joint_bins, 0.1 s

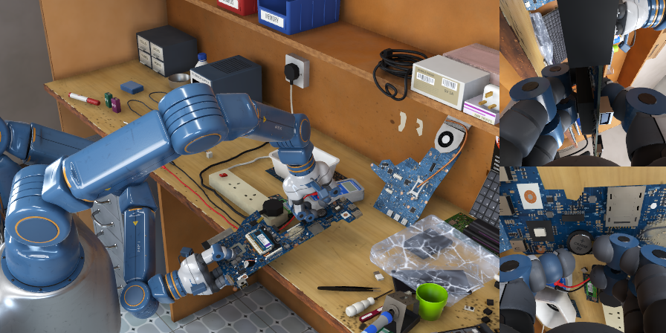R joints 30 43 30 91 -62 43 -134, 592 -288 931, 33 -4 -94, -91 26 -33, 13, tips 0 -18 107, 16 17 109, -15 18 109. L joints -5 116 31 92 139 106 -67, 393 -239 842, 86 -40 32, -34 2 94, 7, tips 0 18 115, 16 -12 120, -16 -10 119. Torso joints 169. Camera -288 -1274 1800, 50 70 -50, 81 -59 -2

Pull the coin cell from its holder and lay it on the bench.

128 128 128 128 128 128 128 26 128 128 128 128 128 128 128 129 129 128 128 128 128 128 128 128 0 128 128 128 128 128 128 128 128 128 128
